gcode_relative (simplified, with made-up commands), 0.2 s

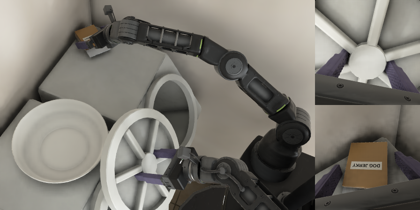R 846 -236 1104, 70 -25 -67, -34 -94 -1, 110. L 454 156 1140, 79 0 -62, -10 -98 -14, 77. Camera 361 523 2043, 13 -53 -84, -92 -38 9

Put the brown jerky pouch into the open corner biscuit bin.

T1 G91 G1 X0.4 Y0.1 Z-1.6
T2 G91 G1 X0.0 Y0.0 Z0.0 A0.0 B0.0 C0.0 S55.3
